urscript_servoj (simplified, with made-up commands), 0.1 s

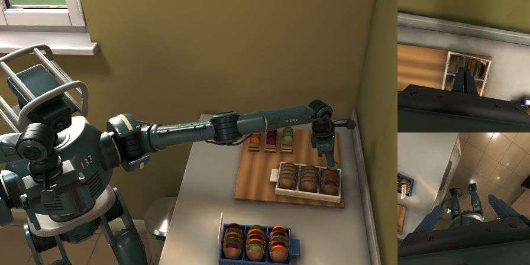R joints 152 18 -110 86 -33 99 -119, 348 -57 377, 0 0 -100, 0 -100 0, 110. L joints 113 42 106 42 64 70 -37, 358 785 110, 18 20 -96, 71 -71 -2, 4. Torso joints 341. Base. Camera 1137 -95 1136, -70 36 -62, 50 86 -7
right: servoj([2.6580, 0.3198, -1.9267, 1.4924, -0.5705, 1.7348, -2.0773])
right: rq_move(0)
left: servoj([1.9728, 0.7375, 1.8443, 0.7356, 1.1123, 1.2195, -0.6465])
left: rq_move(246)
set_torso([0.341])
set_base([0.000, 0.000, 0.0000])

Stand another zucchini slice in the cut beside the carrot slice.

left: servoj([1.9671, 0.7360, 1.8502, 0.7453, 1.1152, 1.2115, -0.6531])
left: rq_move(244)
